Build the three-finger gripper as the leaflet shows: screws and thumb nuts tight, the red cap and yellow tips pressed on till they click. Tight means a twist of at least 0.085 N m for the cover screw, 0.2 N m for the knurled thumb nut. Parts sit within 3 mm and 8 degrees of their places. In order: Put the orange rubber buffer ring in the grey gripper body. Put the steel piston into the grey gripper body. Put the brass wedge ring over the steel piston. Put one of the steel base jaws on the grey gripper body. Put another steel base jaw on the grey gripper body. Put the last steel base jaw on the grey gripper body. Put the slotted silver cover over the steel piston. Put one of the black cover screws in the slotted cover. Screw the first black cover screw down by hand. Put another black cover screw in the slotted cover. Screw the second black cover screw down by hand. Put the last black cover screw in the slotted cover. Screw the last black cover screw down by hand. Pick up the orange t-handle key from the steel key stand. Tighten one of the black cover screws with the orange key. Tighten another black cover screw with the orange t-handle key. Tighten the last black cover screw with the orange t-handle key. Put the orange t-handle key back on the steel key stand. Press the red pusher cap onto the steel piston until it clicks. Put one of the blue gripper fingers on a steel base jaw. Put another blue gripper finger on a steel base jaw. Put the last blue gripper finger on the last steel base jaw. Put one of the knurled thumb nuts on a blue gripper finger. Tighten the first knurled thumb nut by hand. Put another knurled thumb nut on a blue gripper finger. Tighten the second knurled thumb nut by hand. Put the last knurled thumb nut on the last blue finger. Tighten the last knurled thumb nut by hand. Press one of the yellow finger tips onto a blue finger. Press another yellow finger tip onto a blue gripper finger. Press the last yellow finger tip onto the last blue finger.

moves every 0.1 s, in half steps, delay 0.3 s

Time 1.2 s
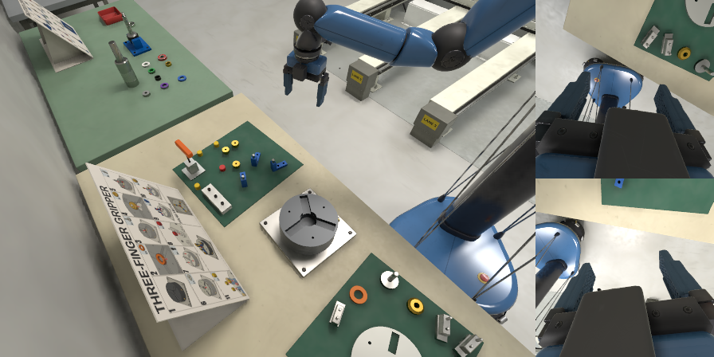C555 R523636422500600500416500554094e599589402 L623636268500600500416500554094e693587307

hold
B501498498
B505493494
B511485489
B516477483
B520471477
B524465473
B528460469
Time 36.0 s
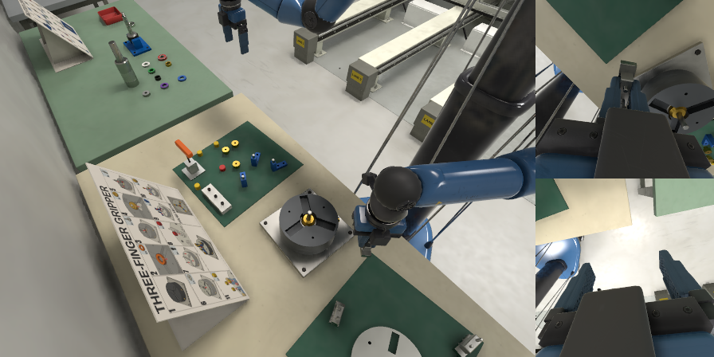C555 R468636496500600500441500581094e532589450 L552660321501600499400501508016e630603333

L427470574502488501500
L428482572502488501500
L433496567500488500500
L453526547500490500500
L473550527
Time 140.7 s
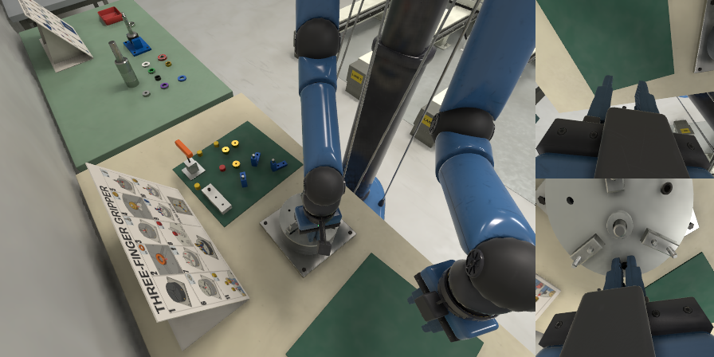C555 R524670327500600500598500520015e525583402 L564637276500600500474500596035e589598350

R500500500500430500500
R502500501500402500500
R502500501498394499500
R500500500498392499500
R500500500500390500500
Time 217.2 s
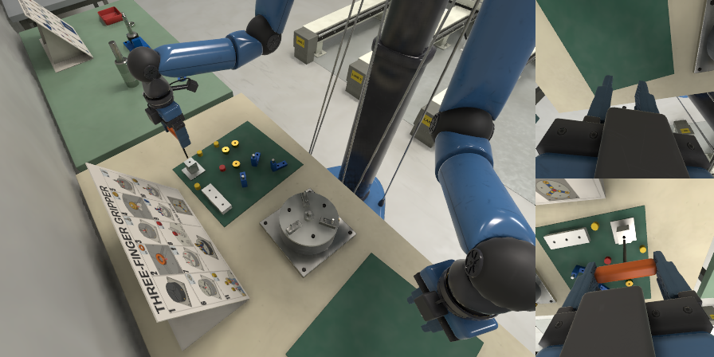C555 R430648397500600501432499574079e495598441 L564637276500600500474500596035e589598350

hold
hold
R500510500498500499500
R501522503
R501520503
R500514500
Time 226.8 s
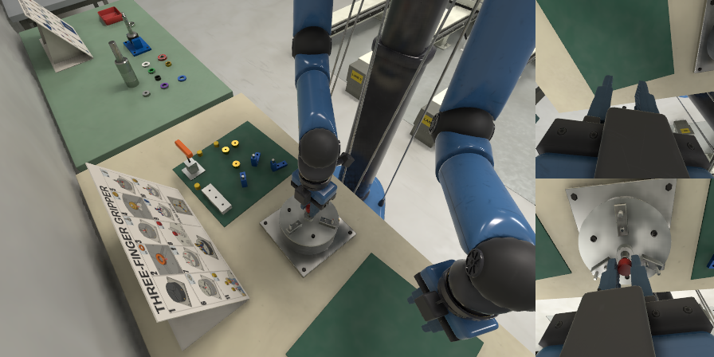C555 R522659341500600500432500574020e525596421 L564637276500600500474500596035e589598350

R500510500
R500510500
R500512500
R500512500
R499514502
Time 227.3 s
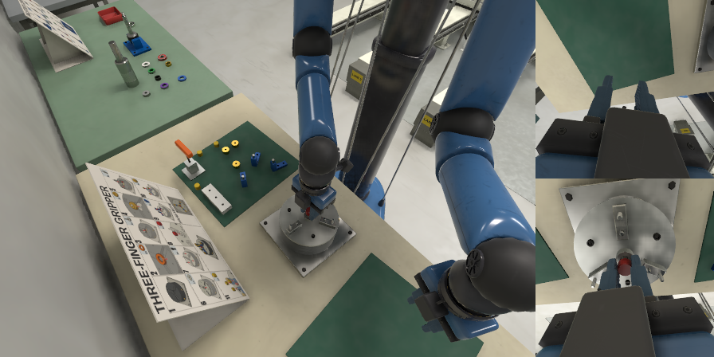C555 R522664341500600501433499574020e525596420 L564637276500600500474500596035e589598350

R499518502
R499520502
R499522502
hold
hold
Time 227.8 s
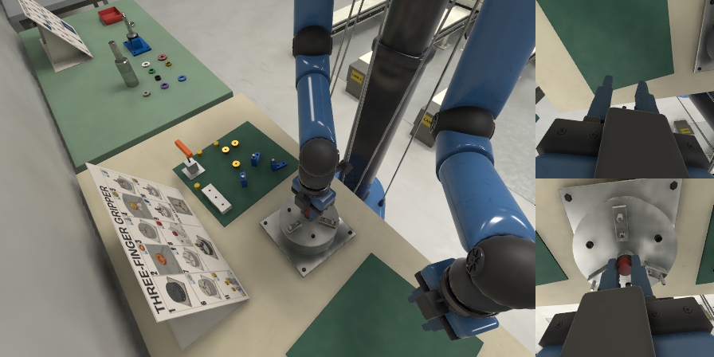C555 R522665341500600500433500574020e525595419 L564636277500600500474500596035e589598350

R499514502
R499506502
R499502502
R500498500
hold
R501496503
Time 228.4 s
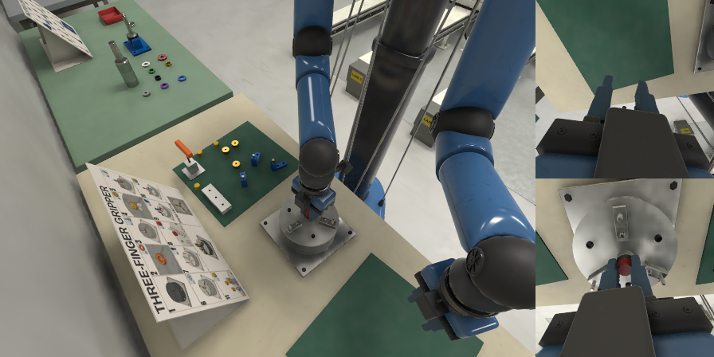C555 R522665341500600500433500574020e525595420 L564637277500600500474500596035e589598350

hold
R500496500
hold
hold
R500498500
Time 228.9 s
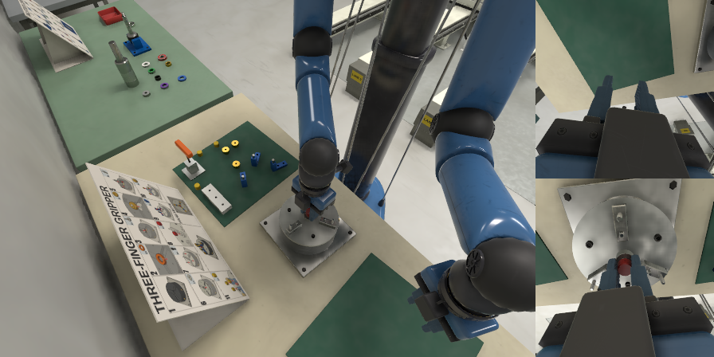C555 R522665341500600501433499574020e525596420 L564637276500600500474500596035e589598350

R500500500500500500515
R500500500500500500509
hold
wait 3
R499496502
R498478506500498500500
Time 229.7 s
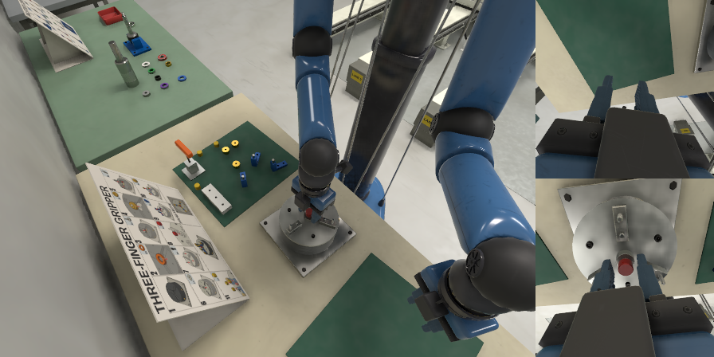C555 R522665341500600501433499574031e525595420 L564637276500600500474500596035e589598350

R493460513500496500500
R480466539500490500500
R463484567500484500507
R453500583500480500500
R451508589500476500500
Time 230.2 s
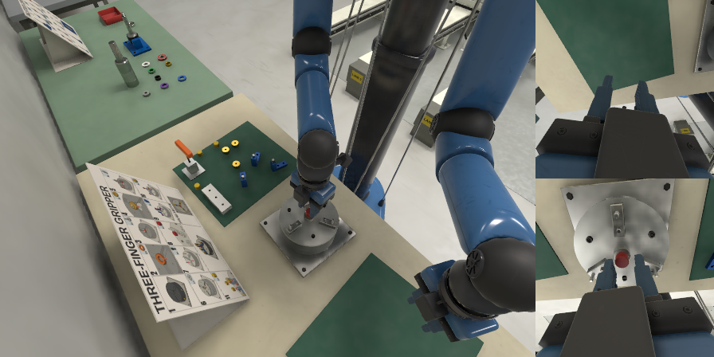C555 R520658345500600500430500572029e524598425 L564637276500600500474500596035e589598350

R451512591500476500500
R451514591502478501500
R451514589502478501500
R452512587500478500500
R450512586500478500500
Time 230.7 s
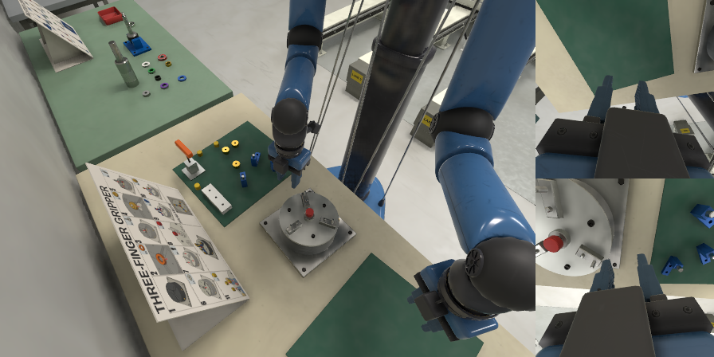C555 R508660366500600500418500557036e523604443 L564637276500600500474500596035e589598350

R449512588501478503500
R451512589501478503500
R452514587502478501500
R455518579500480500500
R460524569500482500500
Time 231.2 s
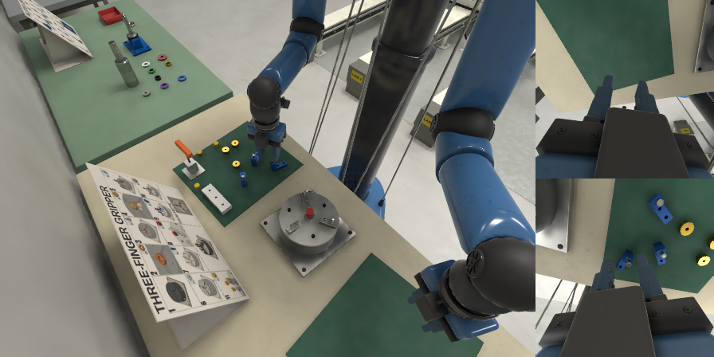C555 R494663391500600500408500538036e526606462 L564637276500600500474500596035e589598350

R474530544501488503500
R489534519
R495528507502498501500
R499518502
R500508500
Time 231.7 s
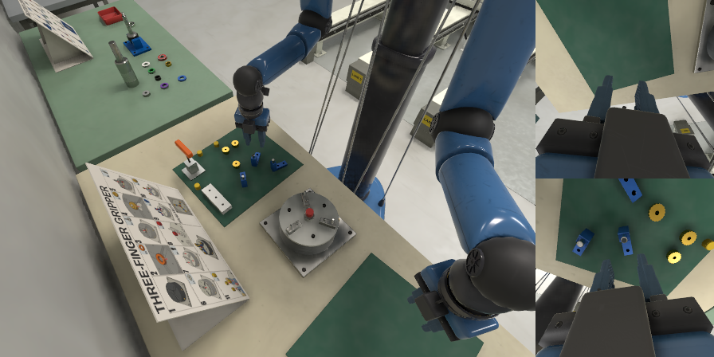C555 R484670408500600500403500523036e533606472 L564637276500600500474500596035e589598350

R500502500
R500500500
hold
R500502500
R499518497
R498536495
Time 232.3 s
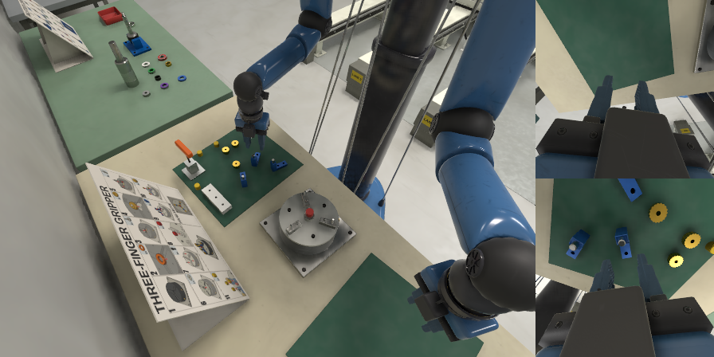C555 R484673409500600500403500523036e533606471 L564637276500600500474500596035e589598350

R497546497497500501500
R498546499
R500542500
R500534500
R500520500
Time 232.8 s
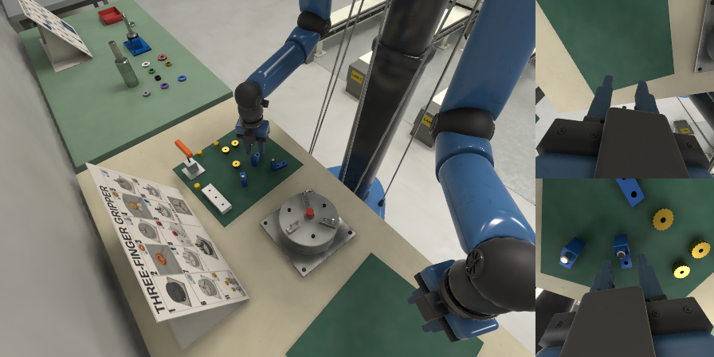C555 R484683408500600500403500523036e532606470 L564637276500600500474500596035e589598350

R500508500
R500504500
R500504500
hold
hold
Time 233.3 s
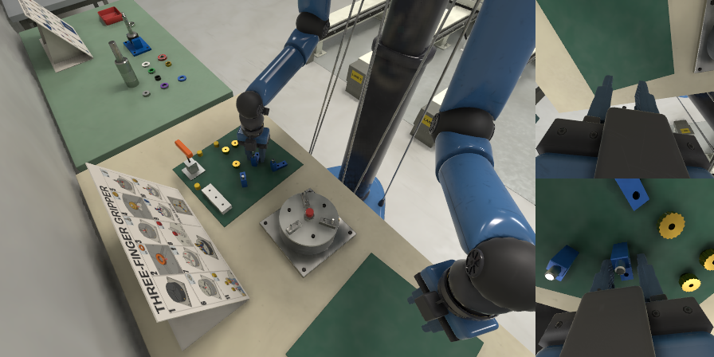C555 R484688408500600499403500523036e531606469 L564637276500600500474500596035e589598350

R500500500500500500477
hold
hold
hold
hold
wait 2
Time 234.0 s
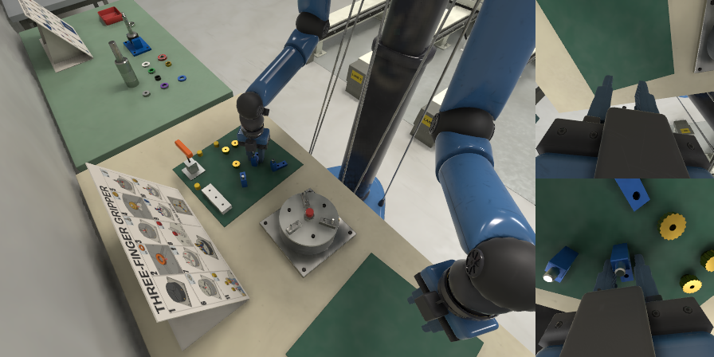C555 R484688408500600499403500523022e531606468 L564637276500600500474500596035e589598350

R500498500500500500495
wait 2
R503478499
R506458494
R517446476502496501500
R531442456502492501500
R544446437501488498500
R550456425501486498500
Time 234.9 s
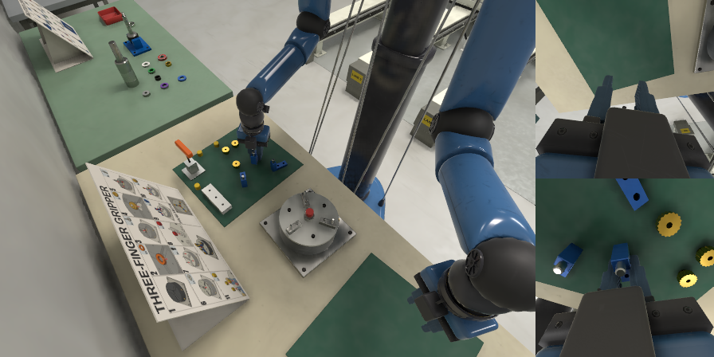C555 R484684407500600499403500523017e531606470 L564637276500600500474500596035e589598350

R552460419501486498500
R554462420499486497500
R554462421499484497500
R554460421500484500500
R554460421500486500500
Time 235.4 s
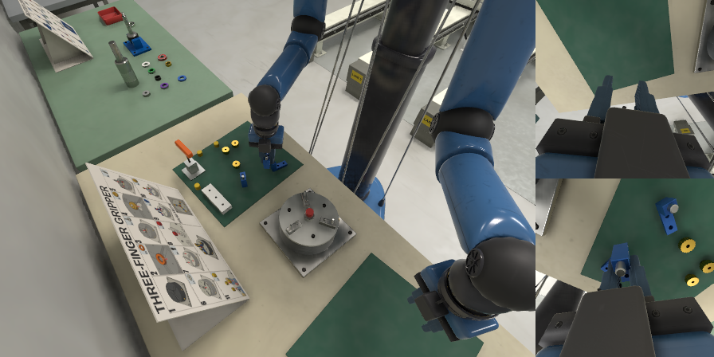C555 R497669388499600501401499511017e526606461 L564637276500600500474500596035e589598350

R554460421501486498500
R552460421501486498500
R550464425498486499500
R541484438498488499500
R530506458500492500500
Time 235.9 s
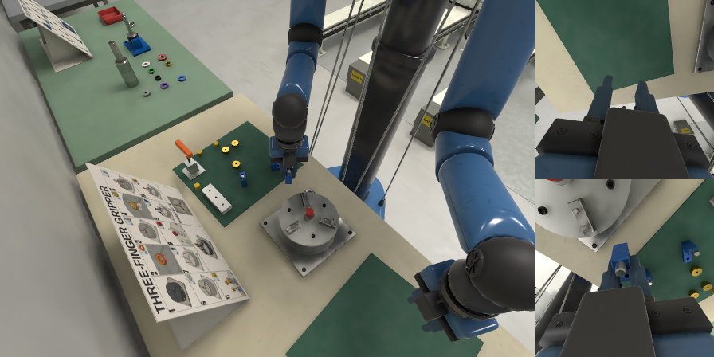C555 R511659368499600501400499498017e524605446 L564637276500600500474500596035e589598350

R516518478
R505518493
R500512500
R499506502
R500504500
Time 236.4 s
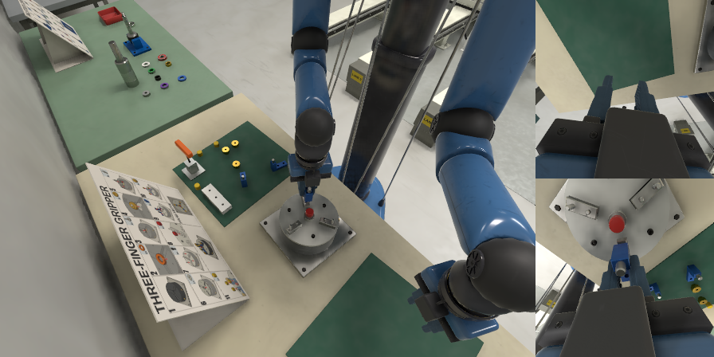C555 R520657353499600501401499489017e525601433 L564637276500600500474500596035e589598350

R500502500
hold
hold
hold
R500506500498498499500
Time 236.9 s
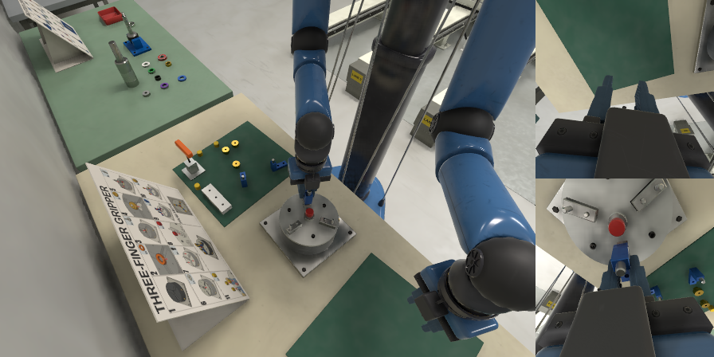C555 R520659353499600501401499489017e525601433 L564637276500600500474500596035e589598350

R502512501496498499500
R501512503
R499510502
R500514500
R500518500
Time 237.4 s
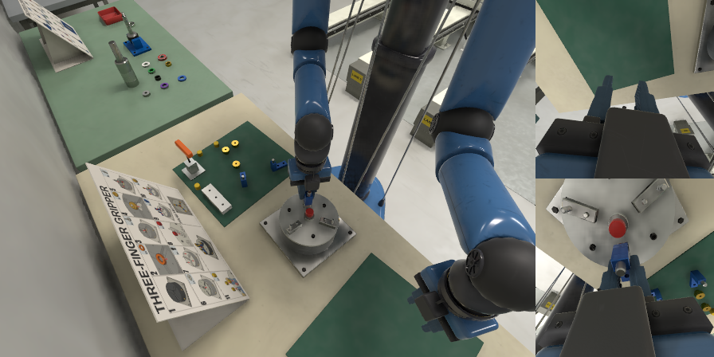C555 R521661353500600499401500488017e525601434 L564637276500600500474500596035e589598350

R500518500500498500500
R500516500
hold
hold
hold
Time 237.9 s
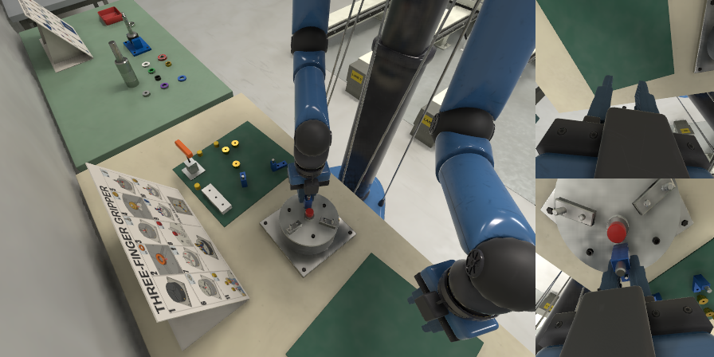C555 R521666353500600499401500487017e525601434 L564637276500600500474500596035e589598350

R500500500500500500515
R500500500500500500510
hold
hold
hold
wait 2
